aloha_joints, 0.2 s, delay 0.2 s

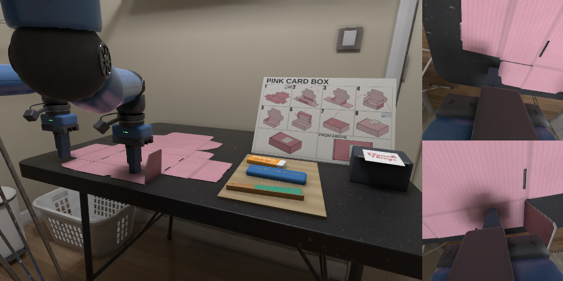R joints -27 -4 93 0 -90 27, 373 -64 15, 0 0 -100, 0 -100 0, 0. L joints -4 -11 102 0 -92 4, 364 195 27, 0 0 -100, 0 -100 0, 0. Torso joints 717. Base. Camera -118 -476 259, 90 35 -26, 36 -93 1
[-0.074, -0.191, 1.788, -0.003, -1.601, 0.075, 0.00, -0.476, -0.066, 1.630, 0.002, -1.563, 0.479, 0.00, 0.717, 0.000, 0.000, 0.000]

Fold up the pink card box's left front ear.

[-0.079, -0.186, 1.746, -0.003, -1.565, 0.080, 0.00, -0.475, -0.065, 1.613, 0.003, -1.551, 0.478, 0.00, 0.717, 0.000, 0.000, 0.000]
